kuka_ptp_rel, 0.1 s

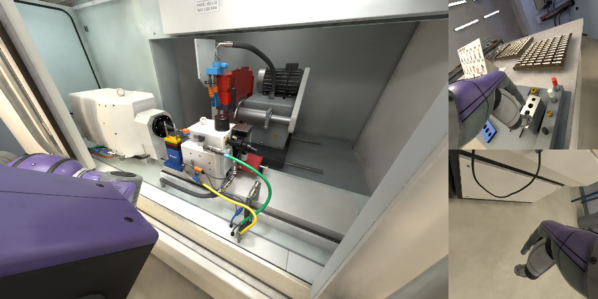R joints -26 11 12 86 -5 -51 33, 60 -372 640, -48 4 -88, 68 -62 -39, 13, tips 14 27 125, 15 67 125, 6 43 74, -10 40 66. L joints 50 46 106 85 -59 -64 17, -107 771 1048, 1 17 -99, 81 -58 -9, 11, tips 15 -28 125, 15 -65 125, 6 -43 75, -10 -40 66. Torso joints 539. Base. Head 37 31. Camera 76 54 1456, 68 52 -52, 60 -80 0

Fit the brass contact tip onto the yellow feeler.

R: GRIP(12.8)
L: PTP_REL {A1 -0.34, A2 0.12, A3 0.41, A4 -1.61, A5 -0.39, A6 0.89, A7 1.26}
L: GRIP(11.5)
